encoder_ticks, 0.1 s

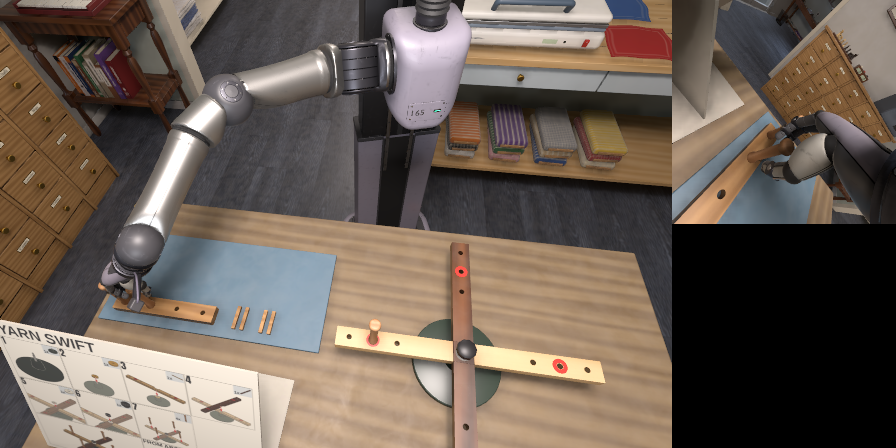R joints 121 65 24 51 -94 -65 89, 428 -658 96, 0 0 -100, -20 -98 0, 33, tips 13 17 105, 20 62 105, 6 63 106, -9 34 55. Torso joints 775. Base. Camera 771 -258 756, -56 3 -83, 11 99 -5
3422,2785,2323,2624,976,1306,3059,33,13,17,105,20,62,105,6,63,106,-9,34,55,775,0,0,2048

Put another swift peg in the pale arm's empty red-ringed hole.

3389,2779,2326,2613,990,1326,3066,33,13,17,105,20,63,105,5,63,105,-9,34,55,775,0,0,2048
